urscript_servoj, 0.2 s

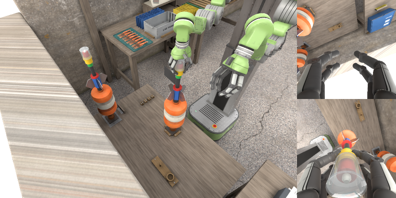R joints -19 60 32 25 107 162 150, 649 0 631, -1 0 -100, 92 -40 -1, 25, tips 19 -21 145, 18 20 145, -18 17 144, -18 -17 144. L joints 6 24 67 49 50 -135 -69, 682 259 707, 56 6 -83, 32 91 27, 35, tips 18 26 147, 18 -25 147, -18 -25 146, -18 25 146. Torso joints 833. Base. Camera 1180 459 1235, -36 -52 -77, -78 62 -6
servoj([-0.3341, 1.0475, 0.5584, 0.4410, 1.8702, 2.8361, 2.6151]) # right
rq_move(205) # right
set_thumb([0.019, -0.021, 0.145]) # right
set_index([0.018, 0.020, 0.145]) # right
set_middle([-0.018, 0.017, 0.144]) # right
set_ring([-0.018, -0.017, 0.144]) # right
servoj([0.0996, 0.4263, 1.1631, 0.8606, 0.8723, -2.3482, -1.2082]) # left
rq_move(184) # left
set_thumb([0.018, 0.026, 0.147]) # left
set_index([0.018, -0.025, 0.147]) # left
set_middle([-0.018, -0.025, 0.146]) # left
set_ring([-0.018, 0.025, 0.146]) # left
set_torso([0.833])
set_base([0.000, 0.000, 0.0000])

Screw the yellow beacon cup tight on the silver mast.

servoj([-0.3307, 1.0557, 0.5421, 0.4531, 1.8549, 2.8631, 2.6695]) # right
rq_move(237) # right
set_thumb([0.019, 0.004, 0.134]) # right
set_index([0.018, -0.015, 0.127]) # right
set_middle([-0.018, -0.014, 0.128]) # right
set_ring([-0.018, 0.014, 0.128]) # right
